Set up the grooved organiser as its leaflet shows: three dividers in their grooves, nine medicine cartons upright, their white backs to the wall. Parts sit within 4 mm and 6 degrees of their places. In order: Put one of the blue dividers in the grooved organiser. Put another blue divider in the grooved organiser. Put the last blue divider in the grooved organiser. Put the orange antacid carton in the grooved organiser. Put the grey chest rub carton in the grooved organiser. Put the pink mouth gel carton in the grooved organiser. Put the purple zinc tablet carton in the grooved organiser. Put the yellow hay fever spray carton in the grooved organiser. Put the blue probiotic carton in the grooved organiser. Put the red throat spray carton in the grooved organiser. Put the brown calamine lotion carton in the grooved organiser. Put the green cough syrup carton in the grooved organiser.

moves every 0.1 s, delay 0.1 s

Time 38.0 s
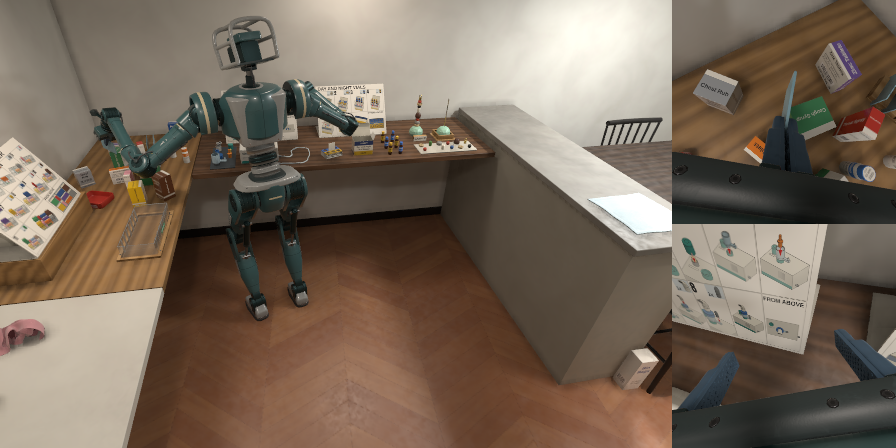C535 R441701804462576552581500559110e517694737 L231699686450578538560500580002e302691618

L509502441499489500500
L512502442499490499500
L514503442499490499500
L517503442500490499500
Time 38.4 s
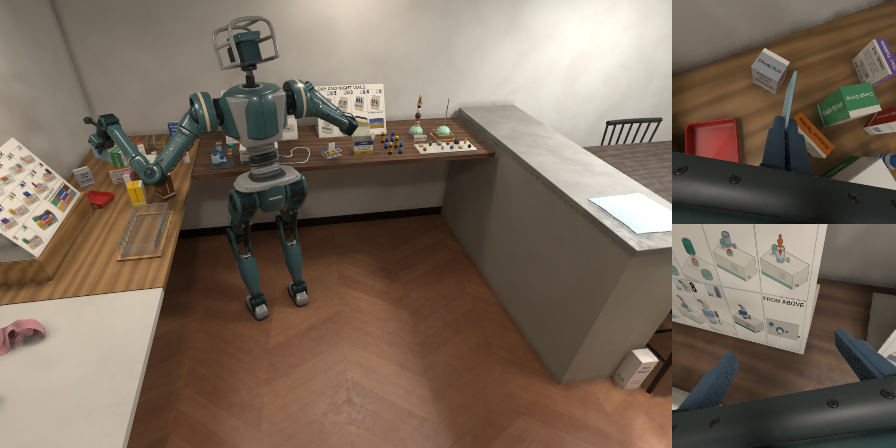C535 R441701804462576552581500559110e517694737 L235699662445578530548500588002e314698611

L520503443500490500500
L522502444500490500500
L524502445500489499500
L527503446500490499500
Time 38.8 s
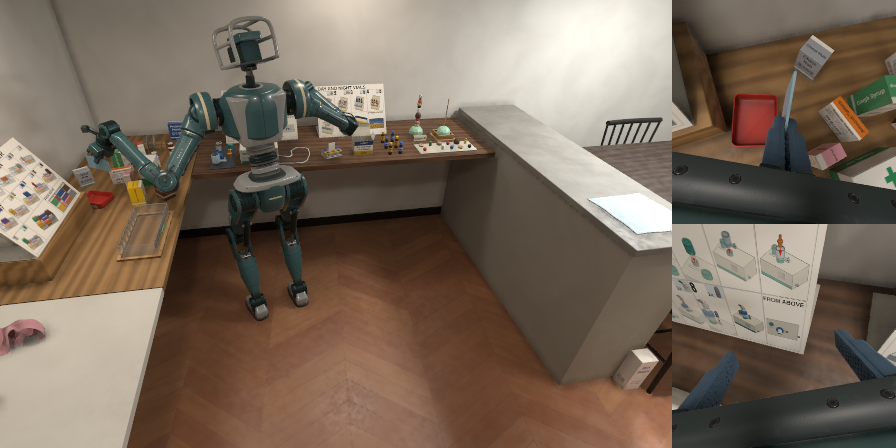C535 R441701804462576552581500559110e517694737 L243699639441578522535500594002e328703606

L528503447499490499500
L530502448499490500500e533508497
L532502450500490500500
L534502452500491499500
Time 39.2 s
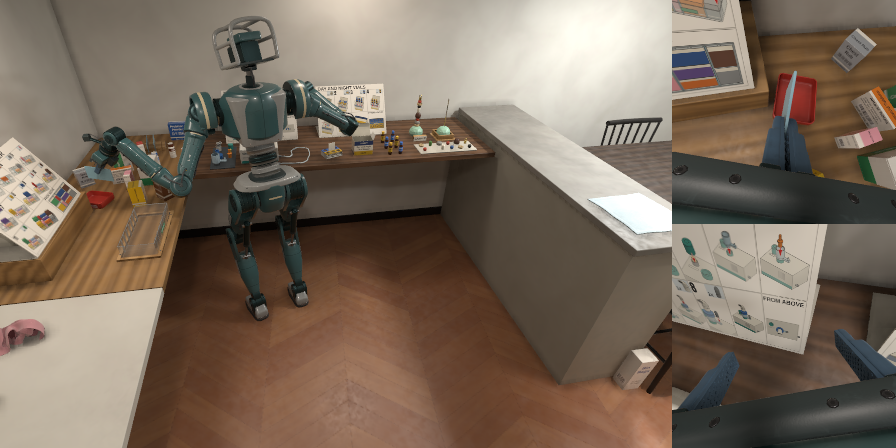C535 R441701804462576552581500559110e517694737 L255699617439578513521501598002e342706603

L535502452500491499500
L536501453500491500500
L537501455500491500500e532502502
L538501456500492500500e530501503
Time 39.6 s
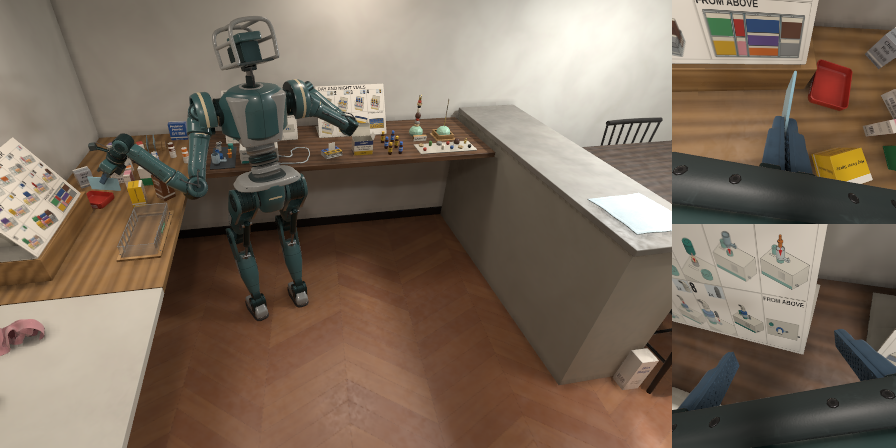C535 R441701804462576552581500559110e517694737 L269700597438578505509500600002e357708602

L540502457500492499500e530500503
L541502458500492499500e530498504
L542503459500492500500e529498505
L542506461500492500500e529498507
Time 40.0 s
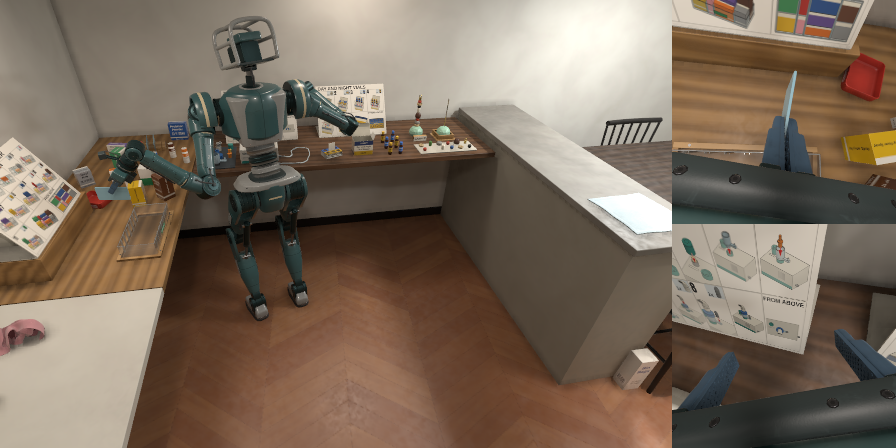C535 R441701804462576552581500559110e517694737 L286700579438578498497500600002e369708603

L542509462500493500500e529497507
L542512463499493500500e536491507
L541517465499494500500e534491509
L536525471500496500500e523500514
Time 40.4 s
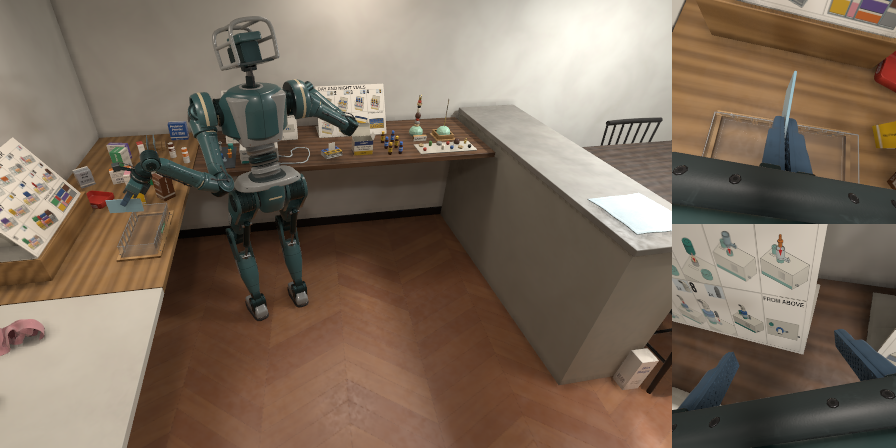C535 R441701804462576552581500559110e517694738 L303705562438578491487501599002e382706606

L528533479500497500500e503514519
L515531488e490520519
L505523496e490514513
L500511500e496506506
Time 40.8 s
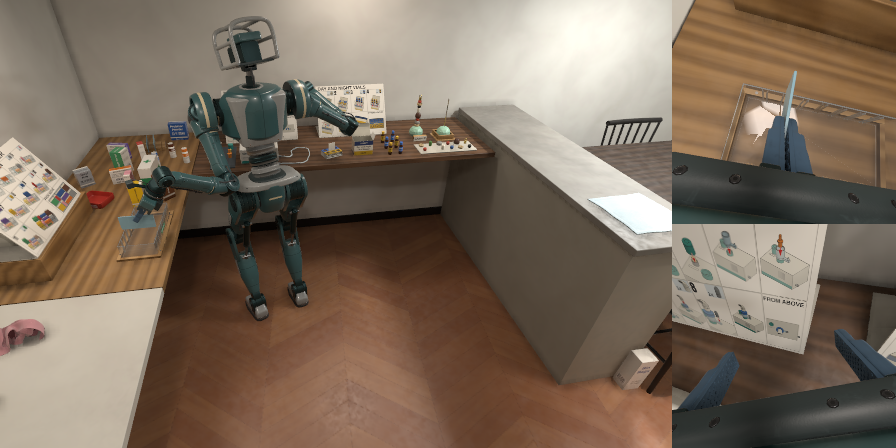C535 R441701804462576552581500559110e517694737 L313717555438578489484500599002e385711614

hold
L500500500
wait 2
L497500500501501499500
L496502500502501499500
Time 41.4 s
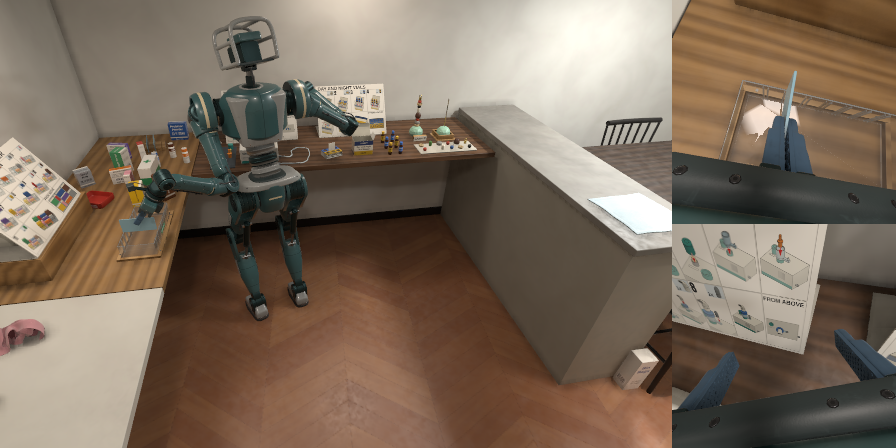C535 R441701804462576552581500559110e517694737 L313718555438578489484501599002e385711614

L497505500502501499500
L499508500
L499509500
L500509500
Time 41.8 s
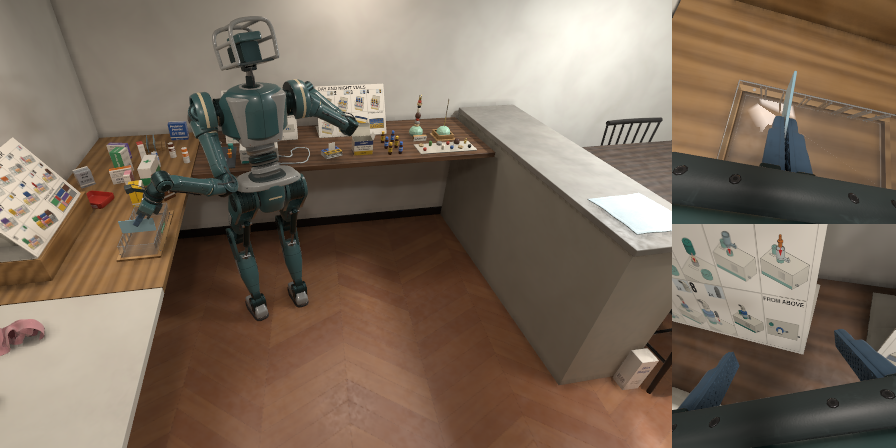C535 R441701804462576552581500559110e517694737 L312720555439579492485499599002e385711614

L500506500
L500503500
hold
hold
